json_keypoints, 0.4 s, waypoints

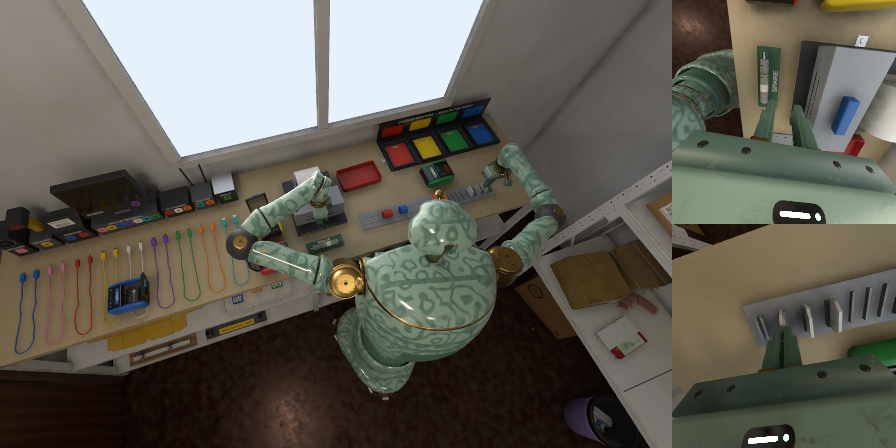R 553 -459 876, 0 1 -100, -21 98 1, 3. L 371 302 997, -1 0 -100, 99 11 -1, 23. Base. Camera -188 318 2043, 45 -7 -89, -8 -100 3
{"right": {"points": [552.7, -459.8, 996.5, 555.0, -469.8, 876.4, 550.1, -447.5, 876.6]}, "left": {"points": [371.7, 302.3, 1117.3, 391.9, 304.4, 997.2, 349.5, 299.7, 997.5]}, "base": [0.0, 0.0, 0.000]}

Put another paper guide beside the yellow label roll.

{"right": {"points": [552.1, -459.9, 1012.9, 554.2, -468.5, 892.8, 549.9, -449.0, 893.0]}, "left": {"points": [371.3, 302.4, 1117.4, 391.7, 304.5, 997.2, 349.3, 299.8, 997.5]}, "base": [0.0, -0.1, 0.000]}
